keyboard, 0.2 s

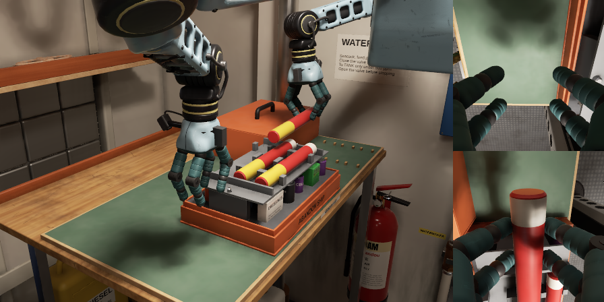R 209 302 1064, 12 99 -7, 82 -14 -55, 23, tips 19 -20 130, 19 20 130, -19 20 130, -19 -20 130. L -45 334 686, 0 100 0, 55 0 83, 44, tips 19 30 131, 19 -30 131, -19 -30 131, -19 30 131. Base. Camera 1382, 0 36 93, 100 1 0

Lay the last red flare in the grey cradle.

R> a37 s27 x15
